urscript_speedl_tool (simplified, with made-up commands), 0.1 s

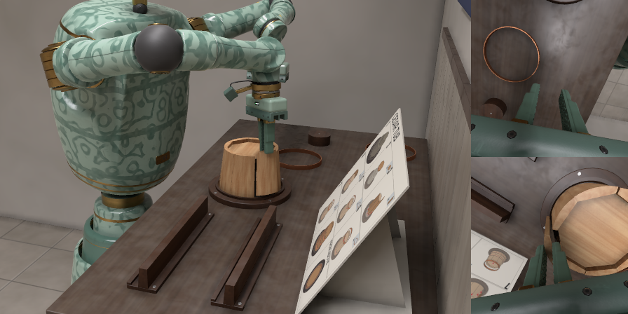R 80 445 1215, 4 99 -10, -47 11 88, 11. L 95 428 1523, -1 100 0, -96 -1 28, 30. Base. Camera 586, 1 36 93, 100 -2 0

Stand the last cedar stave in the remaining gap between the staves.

right: speedl(in_tool([0.001, 0.019, 0.011, -0.04, -0.02, -0.01]), a=5)
right: rq_move(236)
left: speedl(in_tool([0.000, 0.000, 0.000, 0.00, 0.00, 0.00]), a=5)
left: rq_move(185)
set_base([0.000, 0.000, 0.00])
